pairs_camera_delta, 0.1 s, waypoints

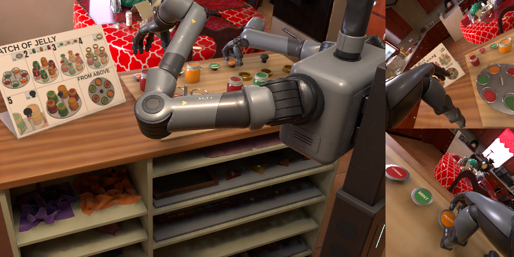R 177 -289 2011, -3 83 55, -50 -49 71, 27, tips 17 17 108, 27 76 109, 6 44 72, -13 40 64. L -114 -230 1423, -4 84 54, 69 42 -59, 96, tips 17 13 122, 29 -106 123, 6 -107 125, -18 -107 121. Base. Camera 870, 4 -84 -54

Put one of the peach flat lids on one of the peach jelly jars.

R: position x=+20 y=-9 z=-39 rotation rx=+0.5 ry=-8.6 rz=-5.6 grip=-15 thumb thumb_x=+0 thumb_y=+4 thumb_z=-1 index index_x=-1 index_y=-5 index_z=-1 middle middle_x=+0 middle_y=+0 middle_z=-3 ring ring_x=+0 ring_y=+0 ring_z=-3 | L: position x=+0 y=+0 z=+0
